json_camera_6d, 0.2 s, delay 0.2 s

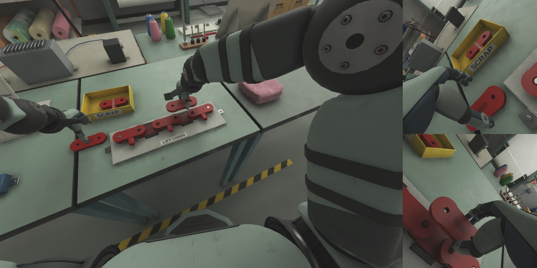R -61 -121 545, 0 57 82, -41 -75 52, 43, tips 14 12 104, 20 68 105, 5 68 105, -8 36 47. L -384 -11 486, 0 57 82, 41 75 -52, 72, tips 13 3 104, 20 -81 105, 6 -82 105, -8 -33 55. Base. Camera 457, 0 -57 -82
{"right": {"position": [-0.061, -0.121, 0.545], "rotation": [-0.911, 0.337, -0.239, -0.413, -0.748, 0.519], "gripper": 0.043, "thumb": [0.014, 0.012, 0.104], "index": [0.020, 0.068, 0.105], "middle": [0.005, 0.068, 0.105], "ring": [-0.008, 0.036, 0.047]}, "left": {"position": [-0.384, -0.011, 0.486], "rotation": [0.913, -0.336, 0.231, 0.408, 0.751, -0.519], "gripper": 0.072, "thumb": [0.013, 0.003, 0.104], "index": [0.020, -0.081, 0.105], "middle": [0.006, -0.082, 0.105], "ring": [-0.008, -0.033, 0.055]}, "base": [0.000, 0.000, 0.000]}

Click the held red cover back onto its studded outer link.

{"right": {"position": [-0.066, -0.117, 0.546], "rotation": [-0.911, 0.334, -0.241, -0.411, -0.750, 0.519], "gripper": 0.028, "thumb": [0.016, 0.045, 0.095], "index": [0.019, 0.052, 0.102], "middle": [0.004, 0.052, 0.101], "ring": [-0.008, 0.035, 0.047]}, "left": {"position": [-0.415, 0.001, 0.487], "rotation": [0.913, -0.334, 0.236, 0.409, 0.751, -0.518], "gripper": 0.073, "thumb": [0.012, 0.004, 0.104], "index": [0.020, -0.081, 0.105], "middle": [0.006, -0.082, 0.105], "ring": [-0.008, -0.033, 0.055]}, "base": [0.000, 0.000, 0.000]}
